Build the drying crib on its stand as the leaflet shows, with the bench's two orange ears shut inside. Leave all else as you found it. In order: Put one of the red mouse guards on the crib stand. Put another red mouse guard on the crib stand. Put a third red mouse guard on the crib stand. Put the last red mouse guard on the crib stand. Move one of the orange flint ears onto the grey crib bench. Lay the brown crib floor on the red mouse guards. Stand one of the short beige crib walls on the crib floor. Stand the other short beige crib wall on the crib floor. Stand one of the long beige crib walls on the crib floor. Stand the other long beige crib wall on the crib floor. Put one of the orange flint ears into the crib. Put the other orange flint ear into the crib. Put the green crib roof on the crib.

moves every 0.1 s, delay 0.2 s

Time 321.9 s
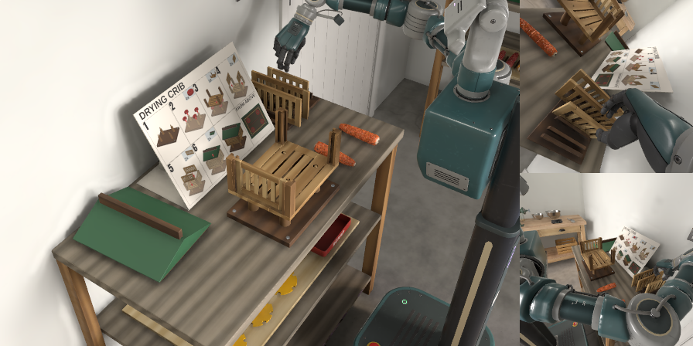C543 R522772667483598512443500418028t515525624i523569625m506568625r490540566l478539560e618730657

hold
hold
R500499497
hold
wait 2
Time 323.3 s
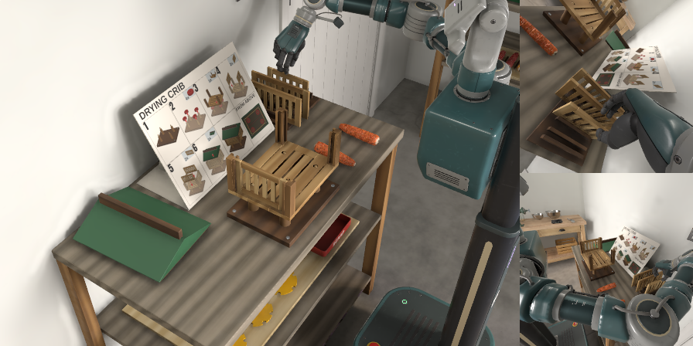C543 R522776667483598512443500418025t515527624i523568625m506567625r490540566l478539559e617732656

R500511498t500499500i500501500m500500501r500500501l500499500
R501505498t500503499i500498500m500498500r500500499l500500499
R500501498t500506499i500497500m500497500r500500497l500500498
Rt500499501i500500501m500499500r500500501l500500501
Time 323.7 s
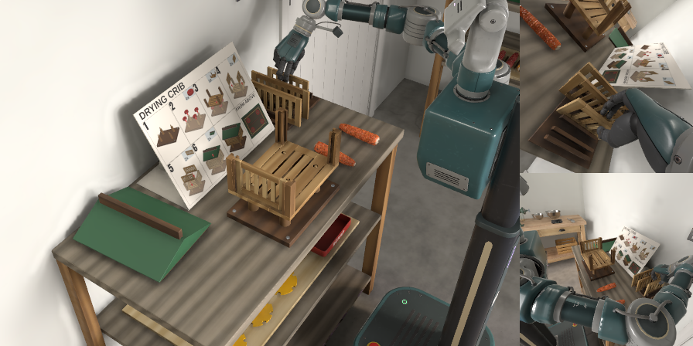C543 R522782666483598512443500418022t515530624i523567625m506567625r490540566l479539559e618735656

Rt500499501i500501500m500499500r500500501l500500501
Rt500495501i500501500m500502500
Rt500506500i498497500m499495498
Rt500506500i498496499
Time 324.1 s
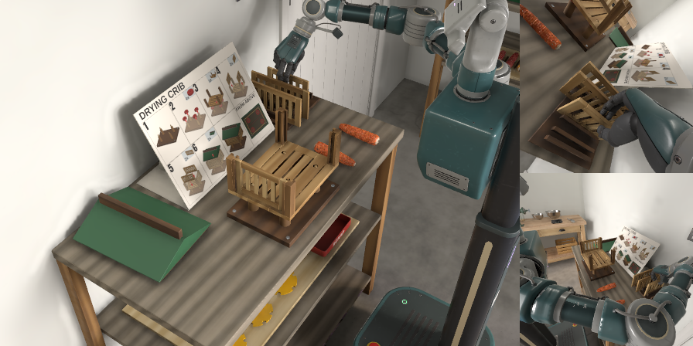C543 R522783666483598512443500418020t515530624i523566625m506565625r490540566l478539559e618735656

Ri499496499m499495498
Rt501507499i500495499m499496499
Rt501508498m499496498
Rt501508498i500496499m499496499
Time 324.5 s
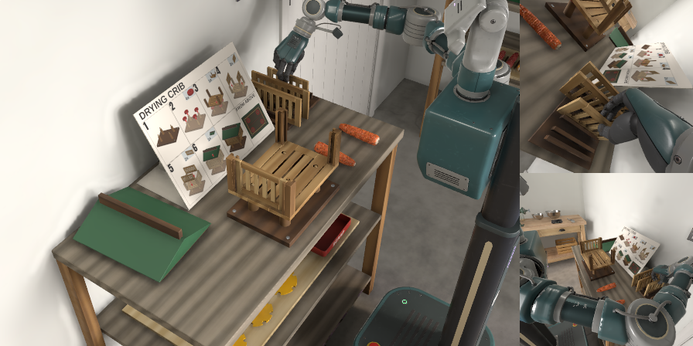C543 R522782666483598512443500418010t515536624i522562624m505560623r490540566l478539559e618735656

Rt501509498i499496499m499496498
Ri499495498
Rt500510497m500495498
Ri499495498
Rt501510496
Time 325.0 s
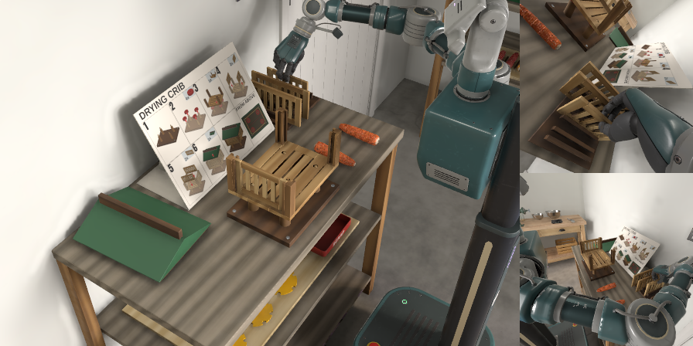C543 R522783666483598512443500418004t515540624i521559624m504558623r490540566l478539559e618735656

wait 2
R501490498
R501479498e501489500
R504461494e504481502
R509449488e508478503
R516442479501500501500e517477505
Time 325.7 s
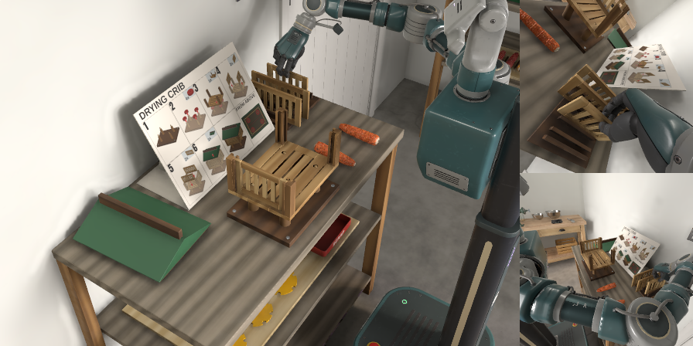C543 R523772665483598512443500418003t516540624i521559624m504558622r490540566l478539559e618731657

R521444469501499501500e522477505
R520452456502499500500
R515459446
R509466439501499500500
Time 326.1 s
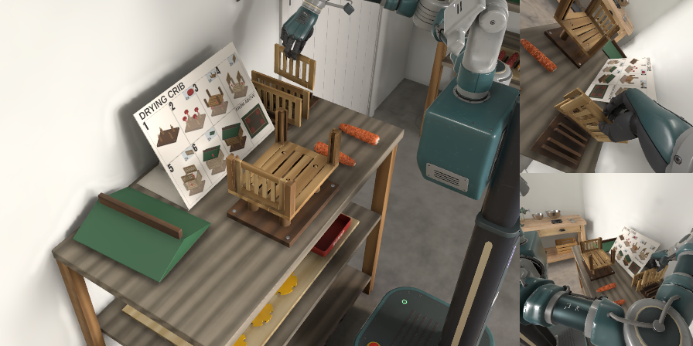C543 R530752652482597514444502417003t516540624i521559624m504558622r490540566l478539559e627722659

R506470437
R505472436e494481496
R504474435501500500500
R503476434
